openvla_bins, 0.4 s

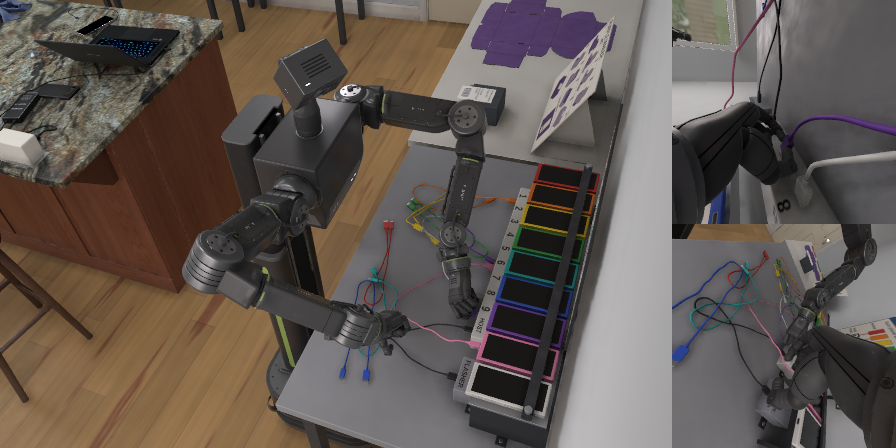R 131 258 1428, 42 72 55, 39 -69 61, 16, tips 14 19 91, 14 59 92, 6 37 62, -8 34 55, -18 33 50. L 342 223 1627, 64 73 25, 53 -65 54, 5, tips 14 -27 91, 15 -51 93, 6 -38 52, -9 -37 47, -19 -35 42. Base. Camera 1370, -11 -69 -71

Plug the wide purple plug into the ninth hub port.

128 128 128 128 128 128 51 128 128 128 128 128 128 128 128 128 128 128 128 128 128 128 130 127 129 139 109 127 0 129 122 123 129 133 122 128 128 129 128 128 128 129 128 129 128 128 128
